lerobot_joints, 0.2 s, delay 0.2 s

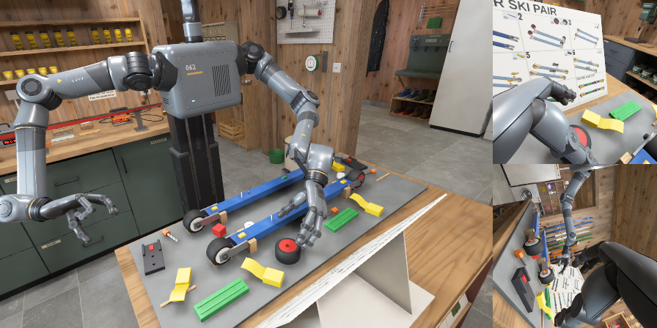R joints -48 81 -12 84 10 81 -4, 297 -476 137, 73 38 -57, 1 83 56, 79, tips 17 -1 123, 28 95 125, 6 94 125, -13 40 66. L joints 44 31 -59 83 64 -29 47, 617 -73 110, -21 -67 -71, -96 29 1, 96, tips 17 13 122, 29 -106 124, 6 -107 125, -13 -40 67. Torso joints 791. Base. Camera 1001 -462 576, -74 50 -45, 59 81 -6
{"right_j1.pos": -48.4, "right_j2.pos": 80.8, "right_j3.pos": -12.1, "right_j4.pos": 83.8, "right_j5.pos": 10.0, "right_j6.pos": 80.6, "right_j7.pos": -4.4, "right_grip.pos": 82, "right_thumb_x.pos": 17.1, "right_thumb_y.pos": -0.6, "right_thumb_z.pos": 123.4, "right_index_x.pos": 27.9, "right_index_y.pos": 94.6, "right_index_z.pos": 124.6, "right_middle_x.pos": 5.6, "right_middle_y.pos": 94.2, "right_middle_z.pos": 124.6, "right_ring_x.pos": -13.1, "right_ring_y.pos": 40.0, "right_ring_z.pos": 66.4, "left_j1.pos": 44.2, "left_j2.pos": 30.6, "left_j3.pos": -59.5, "left_j4.pos": 83.0, "left_j5.pos": 63.8, "left_j6.pos": -28.7, "left_j7.pos": 46.8, "left_grip.pos": 100, "left_thumb_x.pos": 17.4, "left_thumb_y.pos": 13.2, "left_thumb_z.pos": 121.8, "left_index_x.pos": 29.0, "left_index_y.pos": -105.9, "left_index_z.pos": 123.5, "left_middle_x.pos": 5.6, "left_middle_y.pos": -106.8, "left_middle_z.pos": 124.6, "left_ring_x.pos": -13.1, "left_ring_y.pos": -40.4, "left_ring_z.pos": 66.6, "t1.pos": 791.4, "forward.pos": 0.0, "left.pos": 0.0, "turn_left.pos": 0.0}

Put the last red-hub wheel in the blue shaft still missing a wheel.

{"right_j1.pos": -48.6, "right_j2.pos": 80.8, "right_j3.pos": -12.0, "right_j4.pos": 84.0, "right_j5.pos": 10.1, "right_j6.pos": 80.5, "right_j7.pos": -4.5, "right_grip.pos": 82, "right_thumb_x.pos": 17.2, "right_thumb_y.pos": -0.6, "right_thumb_z.pos": 123.4, "right_index_x.pos": 27.7, "right_index_y.pos": 94.4, "right_index_z.pos": 124.6, "right_middle_x.pos": 5.6, "right_middle_y.pos": 94.1, "right_middle_z.pos": 124.6, "right_ring_x.pos": -13.2, "right_ring_y.pos": 40.4, "right_ring_z.pos": 66.1, "left_j1.pos": 43.1, "left_j2.pos": 29.0, "left_j3.pos": -60.2, "left_j4.pos": 79.9, "left_j5.pos": 64.4, "left_j6.pos": -25.9, "left_j7.pos": 44.3, "left_grip.pos": 100, "left_thumb_x.pos": 17.4, "left_thumb_y.pos": 13.3, "left_thumb_z.pos": 122.0, "left_index_x.pos": 29.3, "left_index_y.pos": -105.0, "left_index_z.pos": 123.9, "left_middle_x.pos": 5.6, "left_middle_y.pos": -106.9, "left_middle_z.pos": 124.6, "left_ring_x.pos": -13.1, "left_ring_y.pos": -40.4, "left_ring_z.pos": 66.7, "t1.pos": 791.4, "forward.pos": 0.0, "left.pos": 0.0, "turn_left.pos": 0.0}
